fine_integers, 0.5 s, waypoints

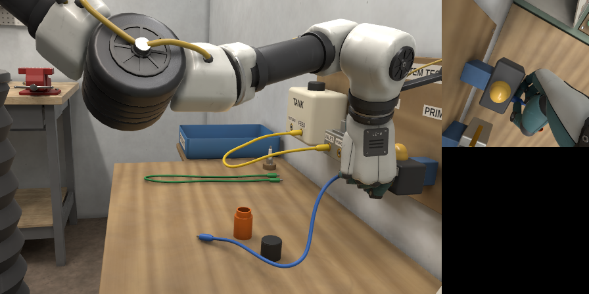R 529 -511 165, 66 51 -55, -34 -44 -83, 0, tips 14 38 104, 18 59 108, 7 45 63, -10 43 56, -22 42 51. Base. Camera -109 -761 368, 72 64 -25, 67 -74 3
52916,-51094,16536,-20495,8371,-6040,0,1392,3835,10422,1826,5863,10764,657,4513,6259,-1002,4340,5569,-2187,4193,5052,0,0,0

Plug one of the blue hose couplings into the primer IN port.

51970,-50544,16099,-20512,8215,-6153,124,1379,3532,10378,1833,6104,10773,660,4433,6313,-1014,4365,5550,-2149,4194,5050,52,-20,13
